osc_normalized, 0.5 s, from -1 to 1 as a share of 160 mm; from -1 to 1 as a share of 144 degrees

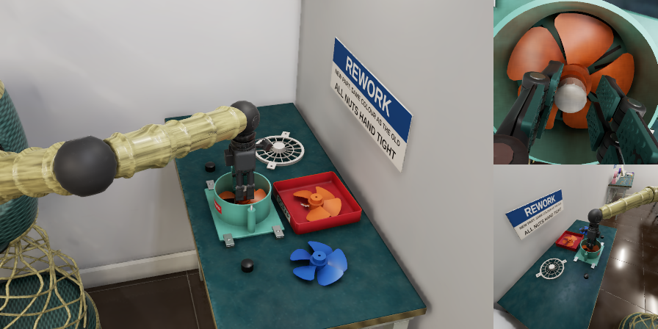R 744 -374 81, 0 0 -100, -17 -99 0, 37. Camera 318 -1510 1025, 29 76 -58, 93 -36 0

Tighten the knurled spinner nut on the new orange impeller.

[0.003, 0.008, 0.001, -0.001, 0.001, -0.002, 0.60]
